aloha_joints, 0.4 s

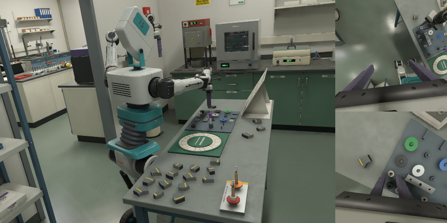R joints 83 3 -78 36 -103 91 80, 625 -97 879, 1 0 -100, -75 -66 -1, 38. L joints 157 24 -137 66 -35 108 -155, 438 243 1277, 0 0 -100, 0 -100 0, 128. Torso joints 345. Base. Camera -933 -1236 1519, 66 67 -32, 69 -72 -10
[2.732, 0.413, -2.394, 1.155, -0.602, 1.876, -2.700, 1.00, 1.450, 0.059, -1.364, 0.633, -1.804, 1.585, 1.403, 0.29, 0.345, 0.000, 0.000, 0.000]

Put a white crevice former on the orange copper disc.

[2.733, 0.413, -2.394, 1.156, -0.602, 1.876, -2.700, 1.00, 1.409, 0.023, -1.379, 0.550, -1.813, 1.536, 1.361, 0.16, 0.345, 0.000, 0.000, 0.000]
